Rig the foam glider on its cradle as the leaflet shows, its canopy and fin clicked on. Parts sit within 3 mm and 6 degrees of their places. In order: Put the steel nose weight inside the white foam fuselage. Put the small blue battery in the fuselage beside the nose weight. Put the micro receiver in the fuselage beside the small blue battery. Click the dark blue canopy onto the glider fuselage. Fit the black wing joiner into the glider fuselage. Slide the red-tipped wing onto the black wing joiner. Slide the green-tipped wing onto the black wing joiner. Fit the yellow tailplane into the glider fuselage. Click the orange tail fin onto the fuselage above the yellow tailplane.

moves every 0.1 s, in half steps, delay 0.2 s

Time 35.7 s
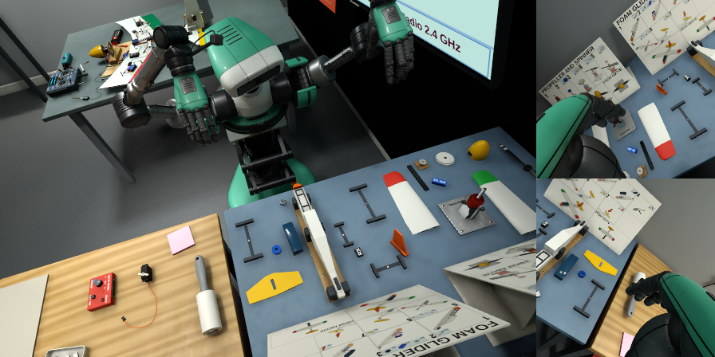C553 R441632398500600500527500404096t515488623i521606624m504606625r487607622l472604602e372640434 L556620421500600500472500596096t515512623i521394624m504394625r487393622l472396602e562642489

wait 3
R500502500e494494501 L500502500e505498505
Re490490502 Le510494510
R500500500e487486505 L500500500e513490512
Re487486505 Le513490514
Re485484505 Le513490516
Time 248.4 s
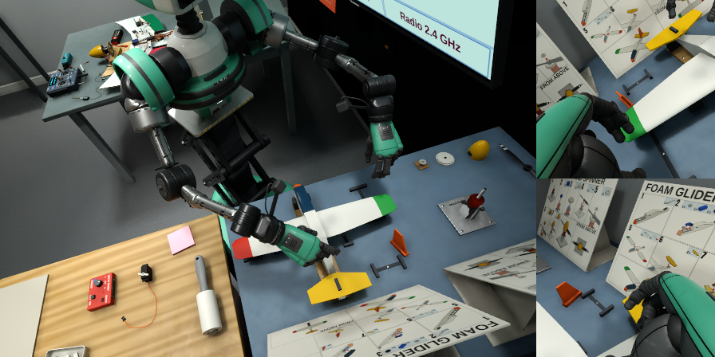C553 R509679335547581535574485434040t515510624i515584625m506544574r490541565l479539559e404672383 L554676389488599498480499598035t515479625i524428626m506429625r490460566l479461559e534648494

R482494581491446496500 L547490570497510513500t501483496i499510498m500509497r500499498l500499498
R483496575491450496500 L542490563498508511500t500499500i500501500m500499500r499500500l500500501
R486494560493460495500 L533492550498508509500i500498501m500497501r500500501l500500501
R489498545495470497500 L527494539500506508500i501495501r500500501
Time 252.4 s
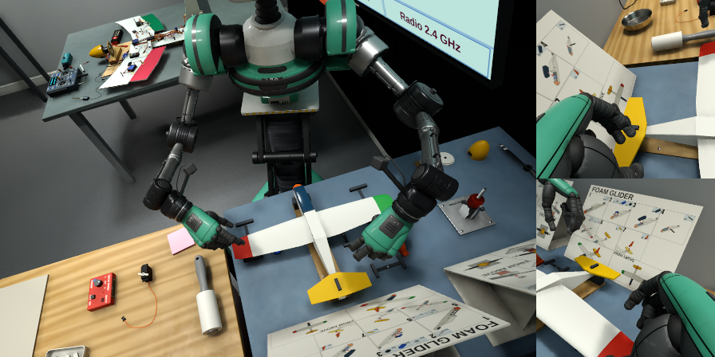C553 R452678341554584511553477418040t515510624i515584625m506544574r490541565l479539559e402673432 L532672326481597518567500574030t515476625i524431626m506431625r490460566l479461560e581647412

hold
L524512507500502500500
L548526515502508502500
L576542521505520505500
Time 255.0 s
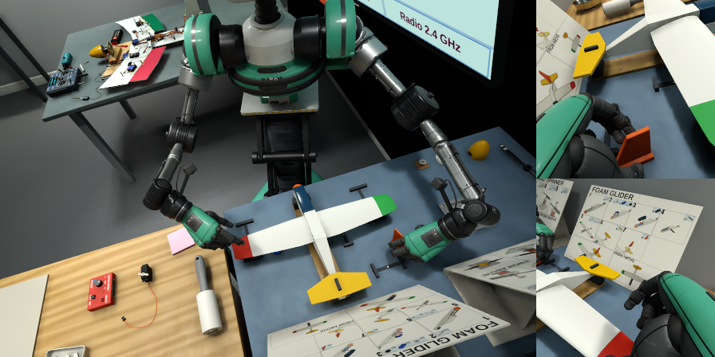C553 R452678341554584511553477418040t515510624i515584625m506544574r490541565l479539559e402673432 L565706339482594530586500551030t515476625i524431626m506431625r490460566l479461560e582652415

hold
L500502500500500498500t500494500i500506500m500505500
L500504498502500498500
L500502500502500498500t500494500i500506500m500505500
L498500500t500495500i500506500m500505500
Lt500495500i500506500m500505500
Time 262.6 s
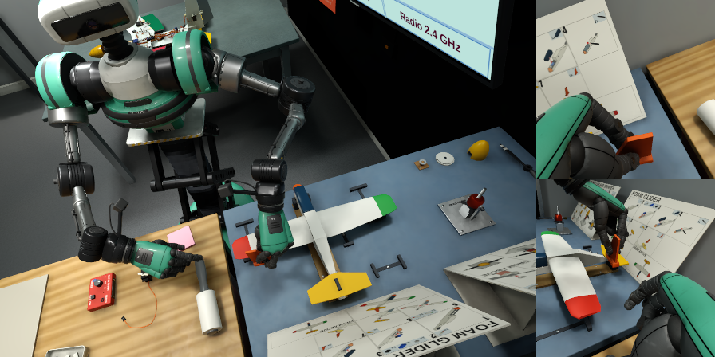C553 R422677328544584533582477448040t515510624i515584625m506544574r490541565l479539559e329662386 L475673320468594487461499592001t515463625i523449626m506445625r490457556l478458551e501643431

L549508498500444500500
L546506497500444502500
L544508497500444502500
L544506495500444502500
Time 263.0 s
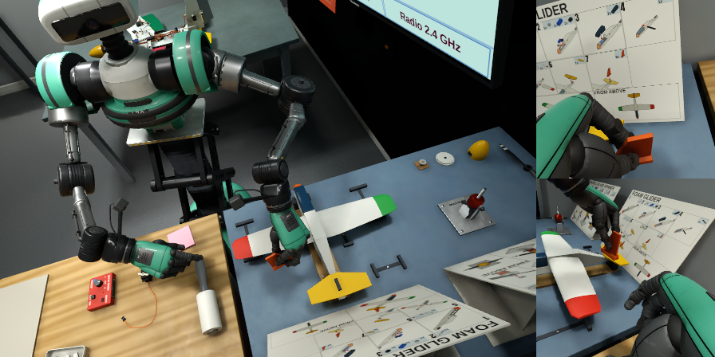C553 R422677328544584533582477448040t515510624i515584625m506544574r490541565l479539559e329662386 L486675319474594477430498571001t515463625i524449626m506445625r490457556l478458551e500644431

L542506495500444500500
L542506495500444500500
L542506497500444502500
L542508497500444502500
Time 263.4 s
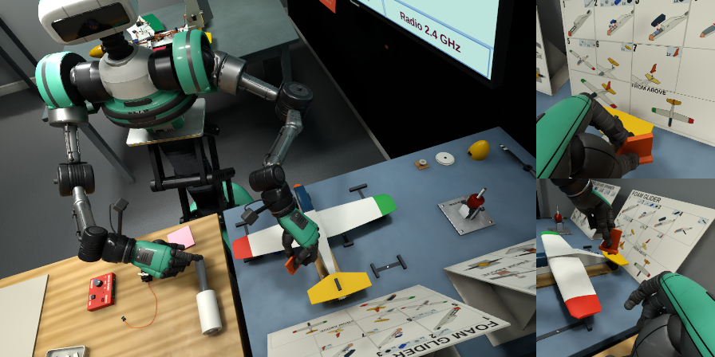C553 R422677328544584533582477448040t515510624i515584625m506544574r490541565l479539559e329662386 L495676318483593468408497539001t515463625i524449626m506445625r490457556l478458551e497647425

L544508495500444502500
L544510495500444500500e472504455
L545512493500444500500e470500453
L549514492500446500500
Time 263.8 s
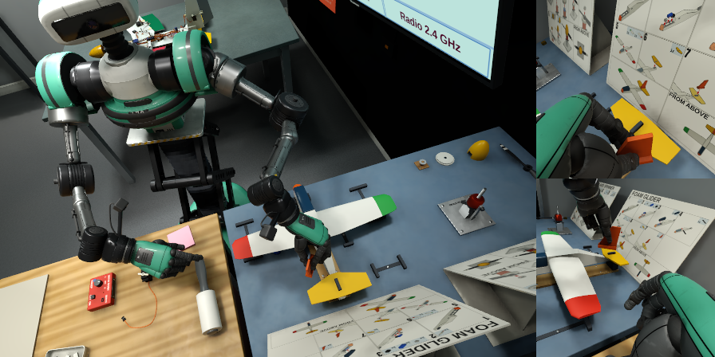C553 R422677328544584533582477448040t515510624i515584625m506544574r490541565l479539559e329662386 L504678317495593464400495502001t515463625i524449626m506445625r490457556l478458551e492649417

L551518489498450502500
L551522489498456502500
L545524491500468500500
L535524491500480498500
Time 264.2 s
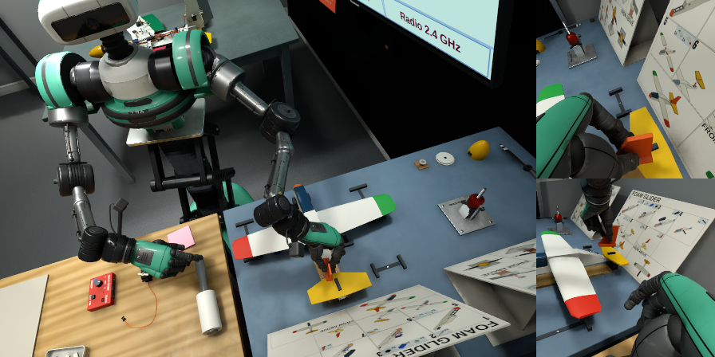C553 R422677328544584533582477448040t515510624i515584625m506544574r490541565l479539559e329662386 L515681315507593463406494466001t515463625i524449626m506445625r490457556l478458551e485649407

L519516494
hold
L500500500500500500500
hold
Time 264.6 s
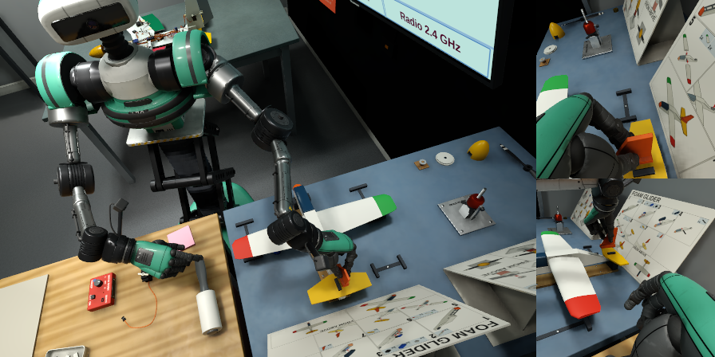C553 R422677328544584533582477448040t515510624i515584625m506544574r490541565l479539559e329662386 L521686314512593465411494455001t515463625i524449626m506445625r490457556l478458551e482648404

hold
hold
hold
L489502486508500490500
L478506472514500481500
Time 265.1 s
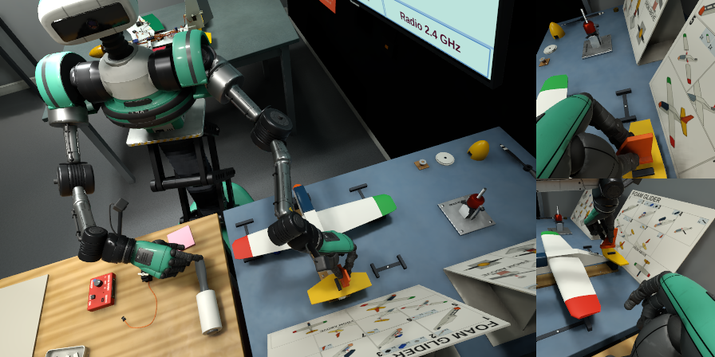C553 R422677328544584533582477448040t515510624i515584625m506544574r490541565l479539559e329662386 L521686314512593465411494454001t515463625i524449626m506445625r490457556l478458551e481648403

L472510465518502476500
L478514472514502481500
L487514484508500488500
L495510497
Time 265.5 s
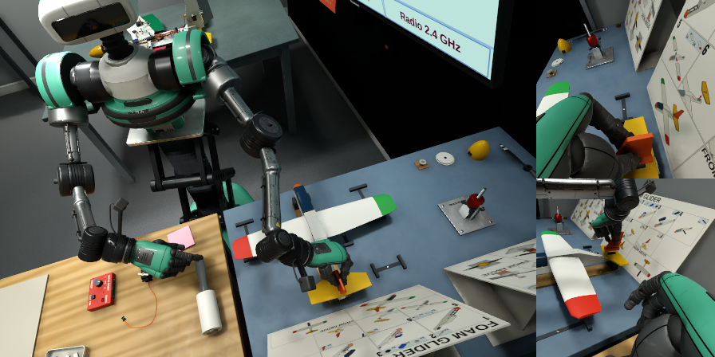C553 R422678328544584533582477448040t515510624i515584625m506544574r490541565l479539559e329662386 L517688308524594474411511455001t515463625i524449626m506445625r490457556l478458551e472645395

L503506504
L503502505
L504502507500500502500
L506502507499500504500
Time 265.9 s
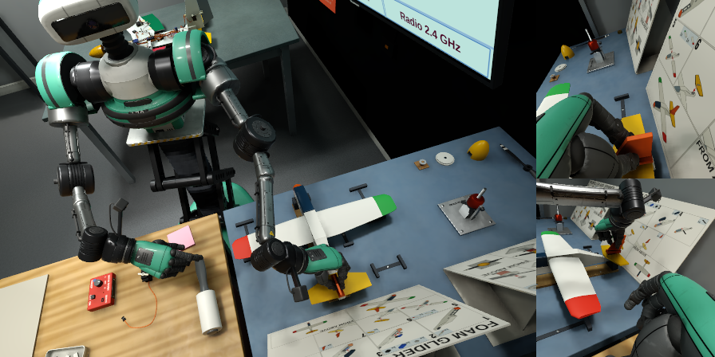C553 R422677328544584533582477448040t515510624i515584625m506544574r490541565l479539559e329662386 L517689308526593475412513455001t515463625i524449626m506445625r490457556l478458551e470645394

L507502507493500514500
L510502508488500521500
L510502508486500519500
L507502507485500515500
